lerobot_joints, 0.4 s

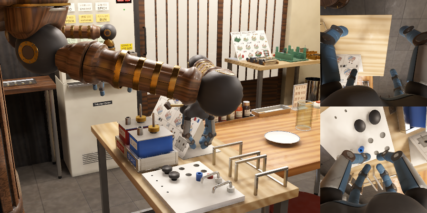R joints 41 78 -95 112 77 -89 51, 608 -111 124, 0 0 -100, 93 36 0, 29, tips 0 -25 179, 25 0 179, 0 24 178, -26 0 179. L joints 94 87 -93 115 86 -88 -24, 498 570 195, 1 -1 -100, -70 71 -1, 176, tips 0 98 179, 97 0 179, 0 -98 179, -98 0 179. Torso joints 323. Base. Camera -26 -1191 639, 39 87 -29, 91 -42 -2
{"right_j1.pos": 40.6, "right_j2.pos": 77.6, "right_j3.pos": -95.4, "right_j4.pos": 111.8, "right_j5.pos": 76.5, "right_j6.pos": -89.5, "right_j7.pos": 51.0, "right_grip.pos": 15, "right_thumb_x.pos": 0.0, "right_thumb_y.pos": -24.9, "right_thumb_z.pos": 178.7, "right_index_x.pos": 24.7, "right_index_y.pos": 0.1, "right_index_z.pos": 178.6, "right_middle_x.pos": 0.4, "right_middle_y.pos": 24.0, "right_middle_z.pos": 178.4, "right_ring_x.pos": -25.6, "right_ring_y.pos": 0.2, "right_ring_z.pos": 178.6, "left_j1.pos": 93.5, "left_j2.pos": 86.9, "left_j3.pos": -93.2, "left_j4.pos": 115.5, "left_j5.pos": 86.3, "left_j6.pos": -87.6, "left_j7.pos": -23.6, "left_grip.pos": 90, "left_thumb_x.pos": 0.0, "left_thumb_y.pos": 98.0, "left_thumb_z.pos": 179.0, "left_index_x.pos": 97.5, "left_index_y.pos": -0.2, "left_index_z.pos": 178.8, "left_middle_x.pos": 0.0, "left_middle_y.pos": -97.5, "left_middle_z.pos": 179.0, "left_ring_x.pos": -97.9, "left_ring_y.pos": 0.0, "left_ring_z.pos": 178.7, "t1.pos": 322.9, "forward.pos": 0.0, "left.pos": 0.0, "turn_left.pos": 0.0}

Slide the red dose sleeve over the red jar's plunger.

{"right_j1.pos": 45.0, "right_j2.pos": 74.2, "right_j3.pos": -100.0, "right_j4.pos": 107.7, "right_j5.pos": 71.5, "right_j6.pos": -85.2, "right_j7.pos": 31.1, "right_grip.pos": 16, "right_thumb_x.pos": 0.0, "right_thumb_y.pos": -25.3, "right_thumb_z.pos": 179.0, "right_index_x.pos": 25.6, "right_index_y.pos": 0.0, "right_index_z.pos": 179.1, "right_middle_x.pos": 0.4, "right_middle_y.pos": 25.2, "right_middle_z.pos": 178.8, "right_ring_x.pos": -25.7, "right_ring_y.pos": 0.2, "right_ring_z.pos": 178.8, "left_j1.pos": 93.5, "left_j2.pos": 86.9, "left_j3.pos": -93.2, "left_j4.pos": 115.4, "left_j5.pos": 86.3, "left_j6.pos": -87.7, "left_j7.pos": -23.6, "left_grip.pos": 90, "left_thumb_x.pos": 0.0, "left_thumb_y.pos": 98.3, "left_thumb_z.pos": 179.2, "left_index_x.pos": 97.5, "left_index_y.pos": -0.1, "left_index_z.pos": 178.8, "left_middle_x.pos": 0.8, "left_middle_y.pos": -98.4, "left_middle_z.pos": 179.4, "left_ring_x.pos": -98.1, "left_ring_y.pos": 0.7, "left_ring_z.pos": 178.6, "t1.pos": 322.4, "forward.pos": 0.0, "left.pos": 0.0, "turn_left.pos": 0.0}
